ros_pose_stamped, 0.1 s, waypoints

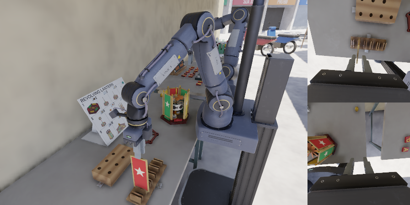R 340 -350 1148, 0 -1 -100, 0 -100 1, 28. L 270 572 1031, 0 0 -100, 0 -100 0, 19. Base. Camera 8 988 1460, 40 -81 -43, -90 -43 -2
right_pose: {position: {x: 0.3400, y: -0.3497, z: 1.1481}, orientation: {x: 1.000, y: 0.000, z: 0.001, w: 0.003}}
right_gripper: {position: 0.0277}
left_pose: {position: {x: 0.2698, y: 0.5722, z: 1.0310}, orientation: {x: -1.000, y: -0.001, z: 0.001, w: 0.000}}
left_gripper: {position: 0.0192}
base: {forward: 0.0000, left: 0.0000, turn_left: 0.000}

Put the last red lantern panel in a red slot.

right_pose: {position: {x: 0.3398, y: -0.3504, z: 1.1481}, orientation: {x: 1.000, y: 0.000, z: 0.001, w: 0.003}}
left_pose: {position: {x: 0.2716, y: 0.5731, z: 1.0250}, orientation: {x: -1.000, y: -0.001, z: 0.001, w: 0.000}}
base: {forward: 0.0005, left: -0.0005, turn_left: 0.001}
